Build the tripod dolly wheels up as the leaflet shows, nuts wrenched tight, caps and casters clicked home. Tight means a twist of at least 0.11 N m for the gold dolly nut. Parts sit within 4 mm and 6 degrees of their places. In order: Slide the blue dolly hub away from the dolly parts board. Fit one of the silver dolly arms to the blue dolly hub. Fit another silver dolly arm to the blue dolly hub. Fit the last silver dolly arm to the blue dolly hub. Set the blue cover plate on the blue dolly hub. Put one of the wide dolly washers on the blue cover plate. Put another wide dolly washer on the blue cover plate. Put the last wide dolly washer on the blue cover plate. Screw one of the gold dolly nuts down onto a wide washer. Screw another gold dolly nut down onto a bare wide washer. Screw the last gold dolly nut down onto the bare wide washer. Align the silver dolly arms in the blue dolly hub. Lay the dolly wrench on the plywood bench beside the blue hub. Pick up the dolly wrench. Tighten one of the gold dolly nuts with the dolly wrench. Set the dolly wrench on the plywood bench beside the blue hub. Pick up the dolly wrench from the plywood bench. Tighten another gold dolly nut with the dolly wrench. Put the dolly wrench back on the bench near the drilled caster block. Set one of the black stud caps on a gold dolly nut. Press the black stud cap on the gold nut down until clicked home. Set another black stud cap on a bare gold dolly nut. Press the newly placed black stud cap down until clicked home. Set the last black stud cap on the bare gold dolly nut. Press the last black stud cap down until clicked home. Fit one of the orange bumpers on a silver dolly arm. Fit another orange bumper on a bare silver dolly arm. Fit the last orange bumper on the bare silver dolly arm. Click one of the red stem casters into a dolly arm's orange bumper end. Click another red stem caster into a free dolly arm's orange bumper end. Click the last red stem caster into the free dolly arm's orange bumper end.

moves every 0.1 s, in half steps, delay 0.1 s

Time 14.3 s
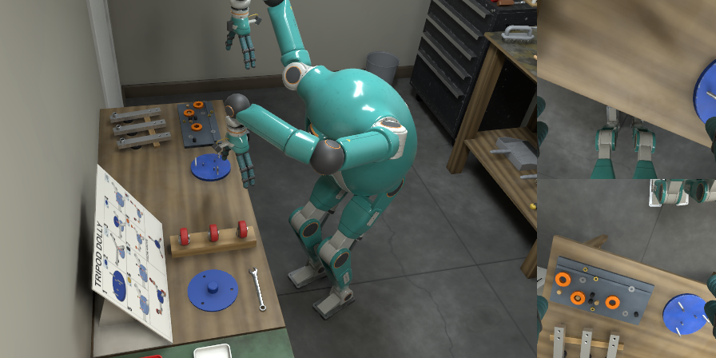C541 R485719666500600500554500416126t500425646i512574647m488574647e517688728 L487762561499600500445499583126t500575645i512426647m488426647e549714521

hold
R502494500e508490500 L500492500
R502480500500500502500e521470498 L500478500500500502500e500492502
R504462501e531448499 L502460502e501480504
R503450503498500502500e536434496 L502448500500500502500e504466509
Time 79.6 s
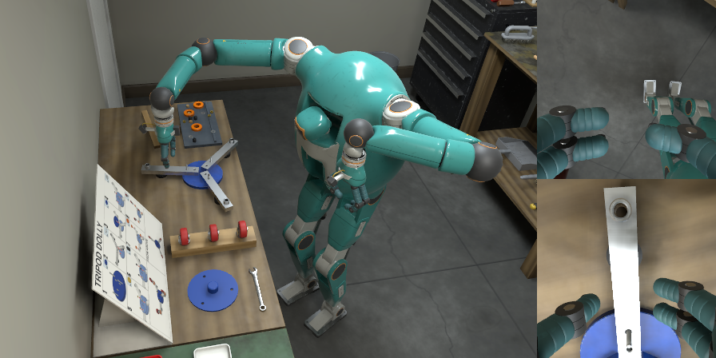C541 R429775591500600501500499600043t500470645i512530646m488530647e456713661 L564741506500600500439500579026t500523629i512479631m488479631e636689489

R535436450
R548460427
R554484416
R557498413
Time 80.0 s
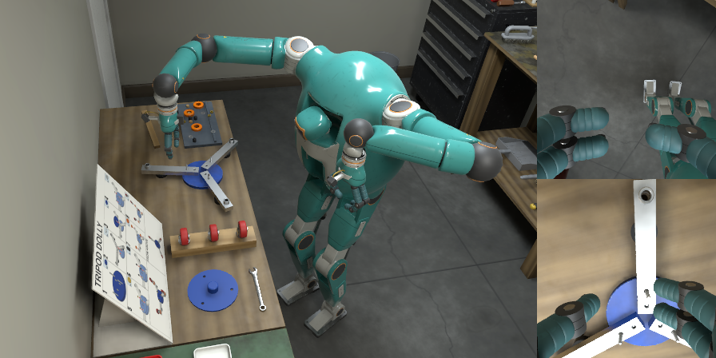C541 R436761581500600501501499600043t500470645i512530646m488530647e456707653 L564741506500600500439500579026t500523629i512479631m488479631e636689489

R557500413
R557500413498500499500
R557500413
R560500412
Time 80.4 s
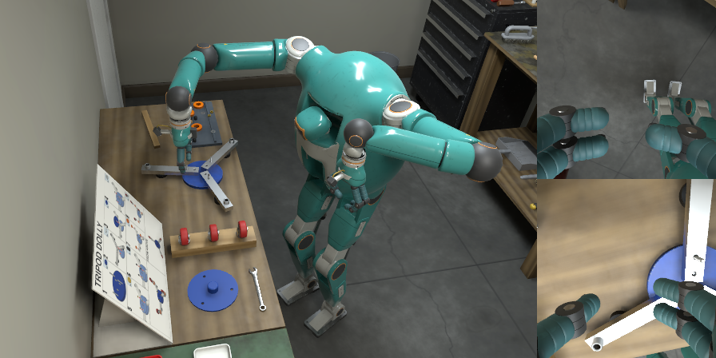C541 R448761562500600500501500600043t500470645i512530646m488530647e458708636 L564741506500600500439500579026t500523629i512479631m488479631e636689489

R558500411
R556502415
R552500422
R542498436
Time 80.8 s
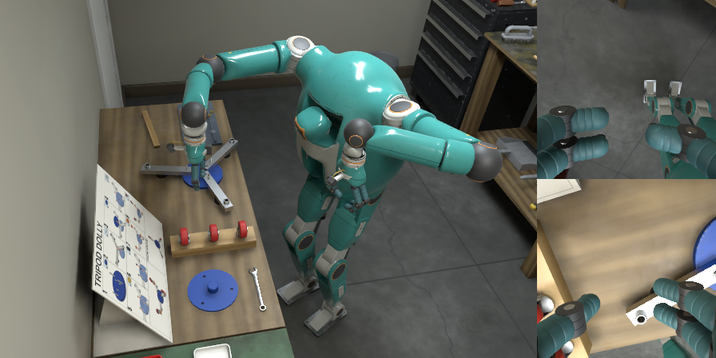C541 R460761544500600500501500600043t500470645i512530646m488530647e465708618 L564741506500600500439500579026t500523629i512479631m488479631e636689489

R530500453
R517500474
hold
R501500498
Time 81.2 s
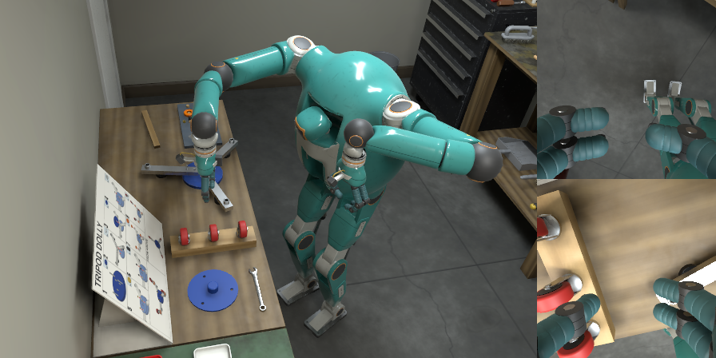C541 R467761533500600500500500600043t500470645i512530646m488530647e472707608 L564741506500600500439500579026t500523629i512479631m488479631e636689489

hold
hold
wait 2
B501502500
B503506499
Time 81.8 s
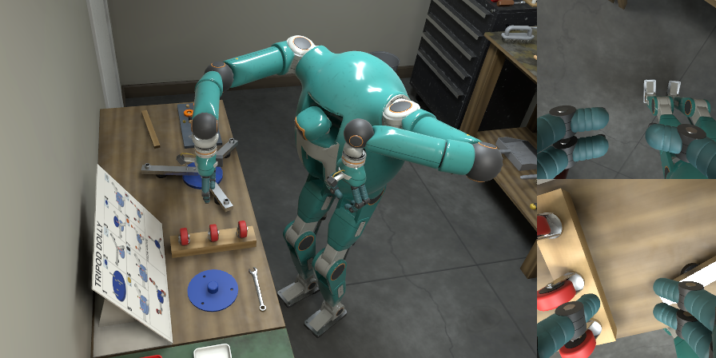C541 R468761533500600500500500600043t500470645i512530646m488530647e472707607 L564741506500600500439500579026t500523629i512479631m488479631e636689489

B504511498
B506516497
B508520496
B510523495
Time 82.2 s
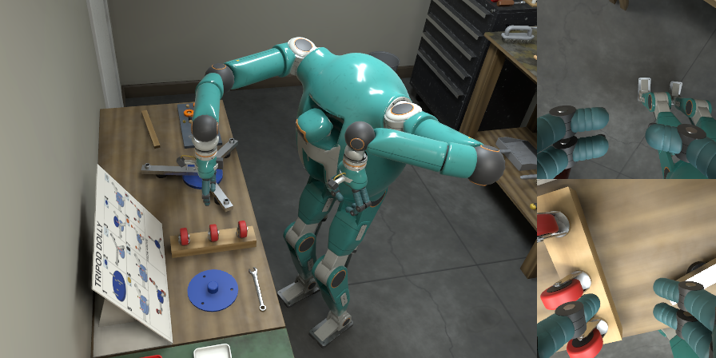C541 R468761529500600500501500600043t500470645i512530646m488530647e473707604 L564741502500600500439500579026t500523629i512479631m488479631e637689485

B511526494
B512529494
B513532494
B515535494
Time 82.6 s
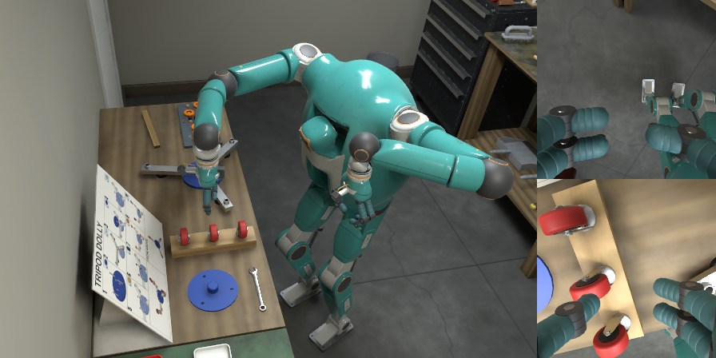C541 R470761519500600500503500600043t500470645i512530646m488530647e476707594 L565741490500600500440500580026t500523629i512479631m488479631e637689472

B515537493
B516538492
B516538492
B516538492
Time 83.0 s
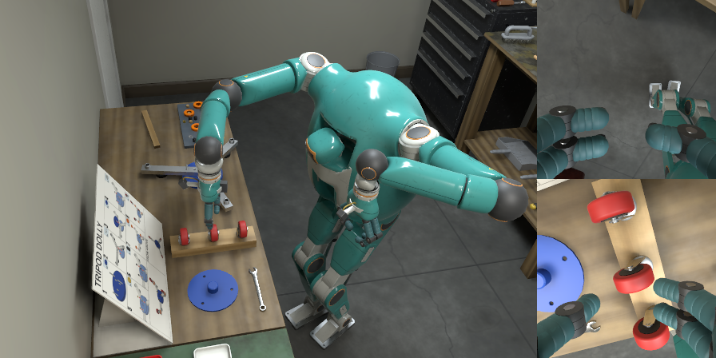C541 R472761505500600500505500600043t500470645i512530646m488530647e480707580 L567742474500600500442500582026t500523629i512479631m488479631e639689455

B515537493
B515536493
B515535493
B514533494
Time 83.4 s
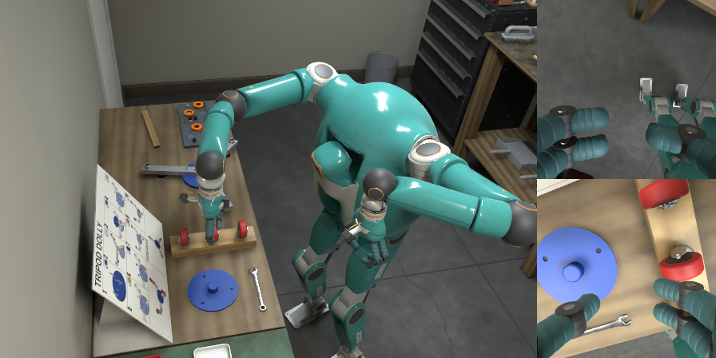C541 R474761490500600500507500600043t500470645i512530646m488530647e483707565 L569741457500600500444500583026t500523629i512479631m488479631e640689436

B513531494
B511527494
B510524495
B508520496
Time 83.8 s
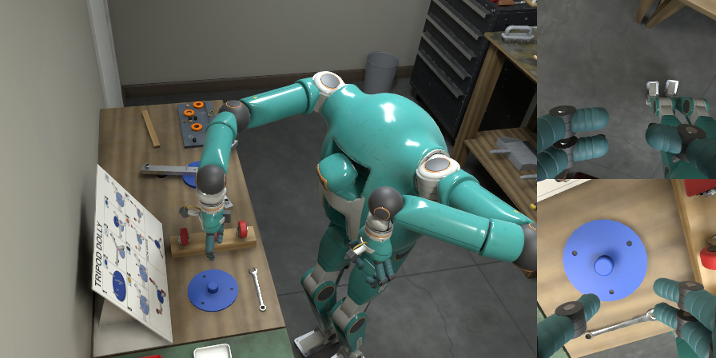C541 R476761478500600500509500600043t500470645i512530646m488530647e486707553 L569742443500600500446500584026t500523629i512479631m488479631e640689421

B507517497
B505512498
R500500502 B503508499
hold
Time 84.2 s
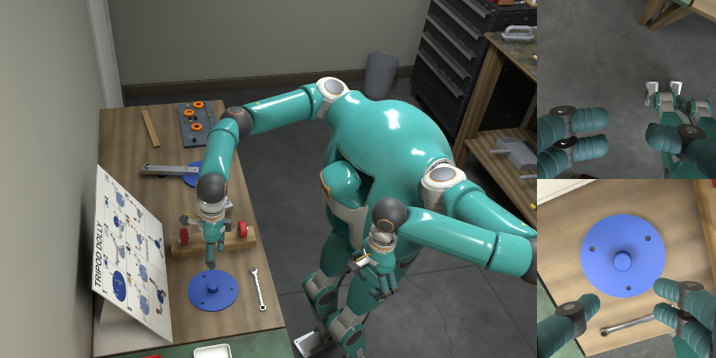C541 R476761471500600500510500600043t500470645i512530646m488530647e488707546 L570742435500600500446500584026t500523629i512479631m488479631e640689413

hold
hold
hold
hold
